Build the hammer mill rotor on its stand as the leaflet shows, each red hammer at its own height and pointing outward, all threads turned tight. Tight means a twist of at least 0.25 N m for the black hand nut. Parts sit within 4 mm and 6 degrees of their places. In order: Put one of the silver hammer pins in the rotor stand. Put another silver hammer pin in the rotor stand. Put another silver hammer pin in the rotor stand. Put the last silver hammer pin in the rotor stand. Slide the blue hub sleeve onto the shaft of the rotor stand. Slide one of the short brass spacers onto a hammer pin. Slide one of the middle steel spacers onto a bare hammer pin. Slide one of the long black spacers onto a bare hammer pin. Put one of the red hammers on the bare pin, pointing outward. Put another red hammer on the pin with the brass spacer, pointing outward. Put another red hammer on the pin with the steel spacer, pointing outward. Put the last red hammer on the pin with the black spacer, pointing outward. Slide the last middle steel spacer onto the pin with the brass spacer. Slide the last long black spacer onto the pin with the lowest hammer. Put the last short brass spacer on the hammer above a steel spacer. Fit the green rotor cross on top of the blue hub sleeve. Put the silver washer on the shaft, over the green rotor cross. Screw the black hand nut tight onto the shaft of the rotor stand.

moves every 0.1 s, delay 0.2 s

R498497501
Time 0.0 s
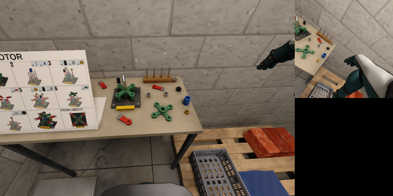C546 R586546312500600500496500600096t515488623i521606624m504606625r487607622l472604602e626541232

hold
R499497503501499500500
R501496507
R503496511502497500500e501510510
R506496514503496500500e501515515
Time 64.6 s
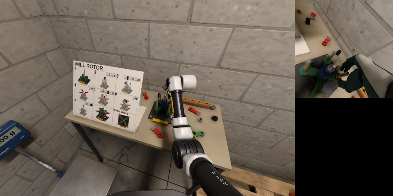C542 R540627391501600499481501598032t515523625i524570626m506570625r490541559l478541554e537610295

R523494494r500500502l500499504
R530519488500499500500r500500502
R529536480500495500500r500500502l500500502
R524538475500492500500i500499500r500500502l501500501
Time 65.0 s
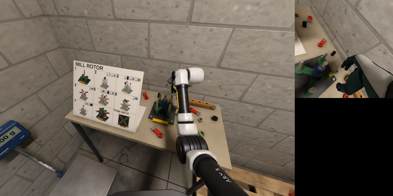C542 R547621390501600500482500598048t515515625i524578626m506578625r490541562l478539558e541608298

R518539471500490500500r500500502l501500501
R515536471500490500500
R510529477501491500500r500499501
R507519484500494500500r500499501
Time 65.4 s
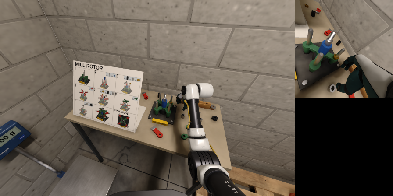C542 R556637380501600500471501596048t515515625i524578626m506578625r490541565l479539559e551618288

R503509492500497500500
hold
hold
R499498499
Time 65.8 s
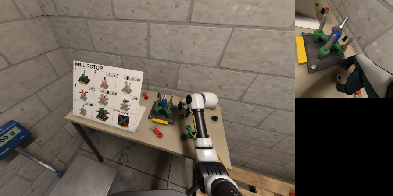C542 R559644375501600500464500593047t515515625i524578626m506578625r490540566l479539560e557623280

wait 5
R500505499500500501500t500512500i500487500m500488500
R501513499
R501517498t500512500i499486500m500488500
R500515499t500510500
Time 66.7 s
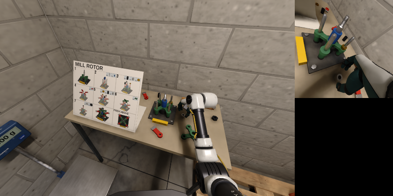C542 R559645375500600500464500593044t515517625i524575626m506576625r490540566l479539560e558623279

R499509499t500504500i500495500m500495500
Rt500500499i500498499m500499499
Rt501503498i500496498m500498499r500500499l500500499
Rt501507498i499495499m500498499r500500497l500500497
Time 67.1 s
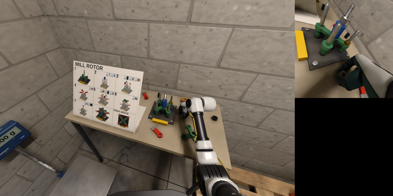C542 R560651375500600500464500593019t515529625i524563626m506564626r490540566l479539560e558624278

Ri499496499l501500497
Rm500498499r500500497
Ri499495499m500497499r500500497l501501498
R500491499l500500498
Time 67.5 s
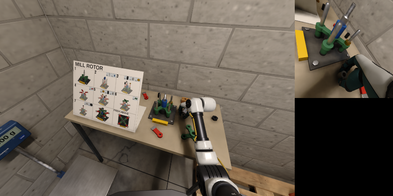C542 R559652375500600500464500593018t515529624i524561626m506563625r490540564l479539557e558625277

R501480499r500500497l500500498
R509467498500498500500t501507498l500500498
R522459494500495500500
R535456490500491500500r500501498l500501498
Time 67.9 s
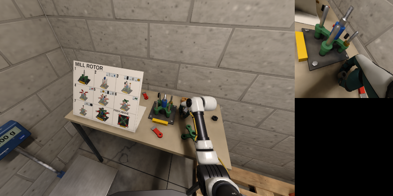C542 R560648374500600500464500593017t515529624i524561626m506562625r490540561l479539555e558624278

R543458488500489500500
R546462488500488500500
R547464487500488500500r500502499l500501499
R547465487500488500500
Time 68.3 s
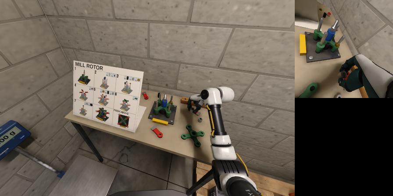C542 R572633372500600500454500589017t515530624i524561626m506562625r490540558l479540553e574618280

R547467487500488500500
R541471489500490500500
R531478491500492500500
R518486494500495501500
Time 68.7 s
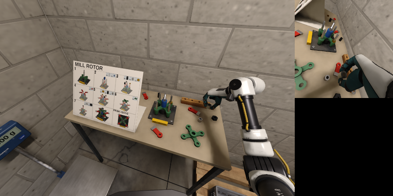C542 R592619367500600500440500580017t515530624i524561626m506562625r490542557l478541552e594605278

R507492497
hold
hold
R499498499500500499500
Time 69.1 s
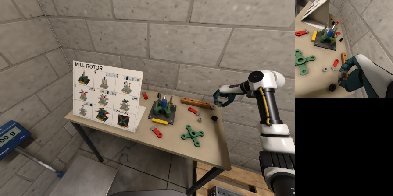C542 R601614365499600500434499575017t515529624i524561626m506562625r490542557l478541552e600598278

hold
Rt502507499
B500500501
B500500508
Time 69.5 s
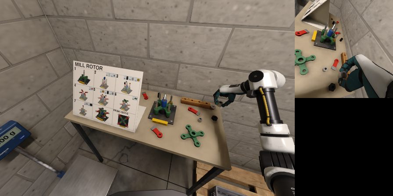C542 R601614365500600500434500575017t515529624i524561626m506562625r490542557l478541552e600598278

B500500521
B500500535
B500500548
B500500559
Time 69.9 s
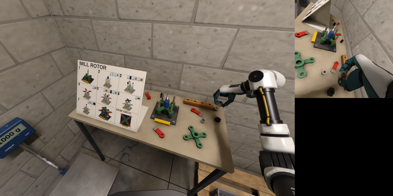C542 R601613365500600500434500575017t515529625i524561626m506562625r490542557l478541552e601598277

B500500567
B500500571
B500500572
B500500571
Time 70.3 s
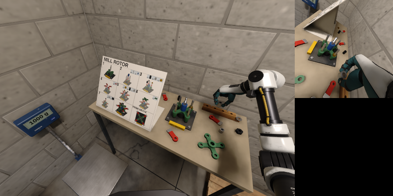C542 R601614365500600500434500575017t515529625i524561626m506562625r490542557l478541552e601598276

B500500565
B500500557
B500500544
B500500531
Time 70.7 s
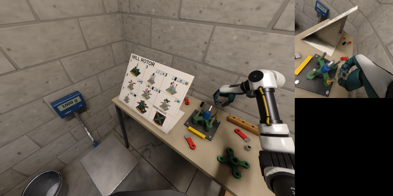C542 R601614365500600500434500575017t515529625i524561626m506562625r490542557l478541552e601598276

B500500517
hold
hold
hold
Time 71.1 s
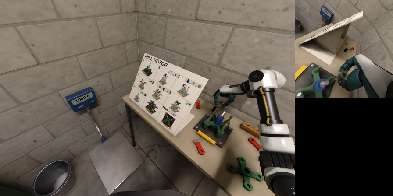C542 R601614364500600500434500575017t515529625i524561626m506562625r490542557l478541552e600598278

hold
hold
R499502499498500502500
R499507499497500503500
R499510500
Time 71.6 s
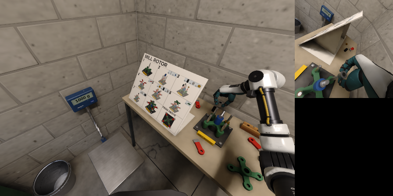C542 R601614365500600500434500575017t515529625i524561626m506562625r490542557l478541552e600598278

R499511499499500501500
R499511499
R499510499
R498513499
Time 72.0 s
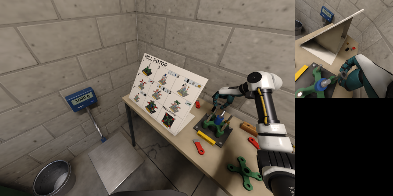C542 R601618365497600497434500575017t515529625i524561626m506562625r490542557l478541552e599598279

R499517498
R499520498
R499520499
R499520499
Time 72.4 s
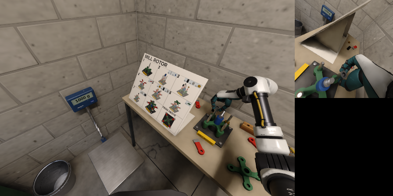C542 R601624365497600497434500575017t515529625i524561626m506562625r490542557l478541552e598601278

R499518499
R499513499
R499508499
R499503499
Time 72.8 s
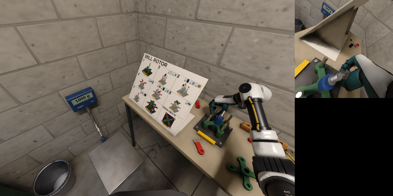C542 R601633365497600497434500575017t515529625i524561626m506562625r490542557l478541552e597603276

hold
hold
Rt500503499i500497499m500499499
R499497498t499500500i500501500m500500501
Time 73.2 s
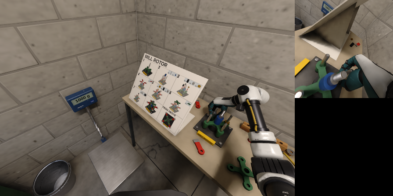C542 R601635365497600497434500575017t515529625i524561626m506562625r490542557l478541552e596604276

R499487498t500498500i500502500m500502500
R499474499t500496500i500505500m500504500
R499462499t501490500i500513500m500511500r500500502l500500502
R501458498t500488500i500516500m500514501l501498503
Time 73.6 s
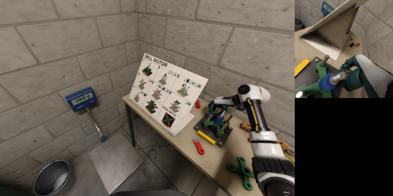C542 R601633364497600497434500575020t515528625i524562626m507563625r490542557l478541552e597604276

R514461497501504500500r500498506l501497503
R528471494501507499500i500505499l501498503
R539494489501509499500r500499504
R544516484501509498500l500500502
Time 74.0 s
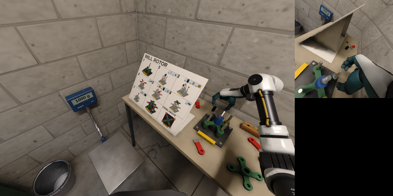C542 R605618364497600498437500577046t515516625i524578626m507577626r491541561l479539555e600598278

R541532481501507498500r500500502l500500502
R535536480501505498500
R525531483501503499500t500501500r500500502l500500502
R516522488501502499500
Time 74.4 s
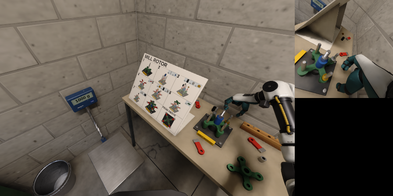C542 R621625358499600499445500584048t515515625i524578625m507578626r491541565l479539557e608594269

R507511493
R501503497
hold
hold
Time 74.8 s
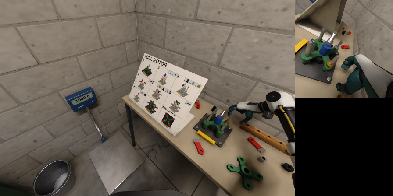C542 R628634354500600500447500585047t515516625i524578625m507578626r491541566l479539559e611594262

R499498499
B500500501
B502499508
B506496520
B511493535
B515491549
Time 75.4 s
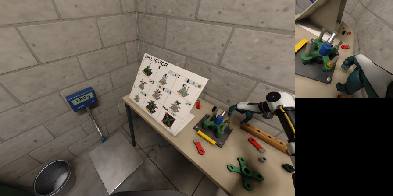C542 R628634354500600500447500585047t515516625i524578625m507578626r491541566l479539559e611594263

B519490559
B521488566
B522487570
B523487572
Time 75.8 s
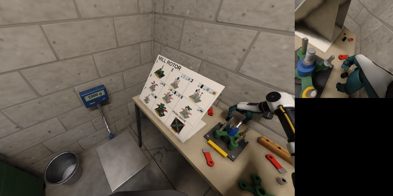C542 R628634355500600500447500585047t515516625i524578625m507578626r491541566l479539559e611594263

B523488572
B520489565
B518490558
B514492547
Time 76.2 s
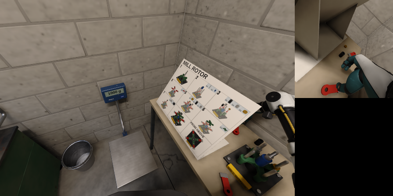C542 R628634354500600500447500585047t515516625i524578625m507578626r491541566l479539559e611594262

B511494535
B506497520
hold
hold
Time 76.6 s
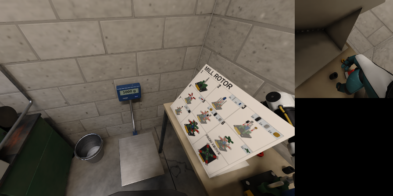C542 R627634354500600500447500585047t515516625i524578625m507578626r490541566l479539559e611594261

hold
hold
hold
hold
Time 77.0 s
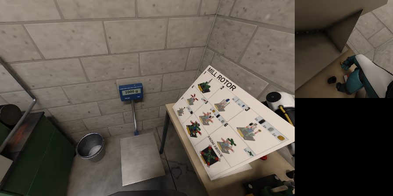C542 R628634354500600500447500585047t515516625i524578625m507578626r490541566l479539559e612594262

hold
hold
hold
R500506497
